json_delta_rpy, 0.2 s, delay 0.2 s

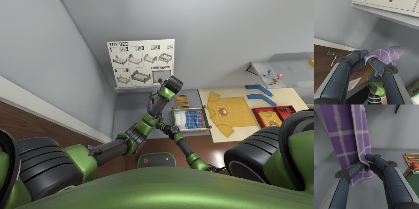R 480 -19 203, 93 20 -31, 21 -98 0, 0, tips 0 -5 146, 12 5 147, -12 5 147. L 506 8 406, 9 73 -68, 48 -63 -61, 0, tips 0 5 146, 12 -4 147, -12 -5 146. Base. Camera 98 -5 1063, 47 -3 -88, -6 -100 0

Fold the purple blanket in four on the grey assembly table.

{"right": {"position": {"x": -1.1, "y": -0.9, "z": 1.0}, "rotation": {"roll": -0.3, "pitch": 1.1, "yaw": 0.8}}, "left": {"position": {"x": -1.2, "y": 4.7, "z": -0.5}, "rotation": {"roll": 0.6, "pitch": 0.8, "yaw": -4.8}}}
